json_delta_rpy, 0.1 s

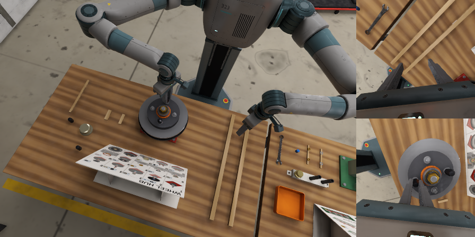R 472 -200 166, 1 0 -100, 91 -40 1, 18. L 506 199 178, 0 0 -100, 80 -60 0, 80. Base. Camera 932 -59 1044, -39 -6 -92, -29 95 6

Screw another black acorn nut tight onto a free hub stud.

{"right": {"grip": 0.00}}
